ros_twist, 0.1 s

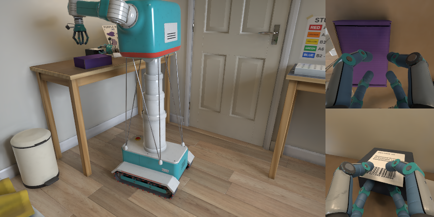R 670 -302 877, 99 13 -5, 6 -72 -69, 32, tips 0 -22 123, 22 0 123, 0 23 123, -22 0 123. L 562 18 968, 1 0 -100, 87 49 0, 36, tips 0 25 123, 25 0 123, 0 -25 123, -25 0 123. Base. Camera -653 1260 1133, 39 -84 -38, -91 -42 0

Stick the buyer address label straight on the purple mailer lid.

right_twist: {linear: {x: 0.000, y: 0.000, z: 0.000}, angular: {x: 0.00, y: 0.00, z: 0.00}}
right_gripper: {position: 0.030}
right_thumb: {thumb_x: 0.000, thumb_y: 0.026, thumb_z: -0.002}
right_index: {index_x: -0.027, index_y: 0.000, index_z: -0.001}
right_middle: {middle_x: 0.000, middle_y: -0.030, middle_z: 0.000}
right_ring: {ring_x: 0.027, ring_y: 0.000, ring_z: -0.001}
left_twist: {linear: {x: 0.000, y: 0.000, z: 0.000}, angular: {x: 0.00, y: 0.00, z: 0.00}}
left_gripper: {position: 0.037}
left_thumb: {thumb_x: 0.000, thumb_y: 0.000, thumb_z: 0.000}
left_index: {index_x: 0.000, index_y: 0.000, index_z: 0.000}
left_middle: {middle_x: 0.000, middle_y: 0.000, middle_z: 0.000}
left_ring: {ring_x: 0.000, ring_y: 0.000, ring_z: 0.000}
cmd_vel: {linear: {x: 0.000, y: 0.000}, angular: {z: 0.00}}
